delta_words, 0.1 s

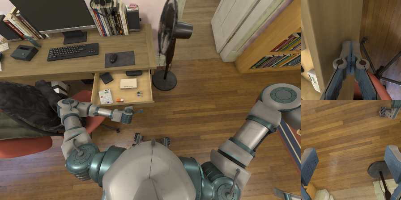R 509 502 -158, 0 100 0, -99 0 14, 96. L -158 839 293, -5 82 57, 6 58 -82, 0. Base. Camera 878, 0 92 40, 100 0 0

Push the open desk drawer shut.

R right 0 L left 3 up 1 away 36 tipaway 0 open 1 B500500500
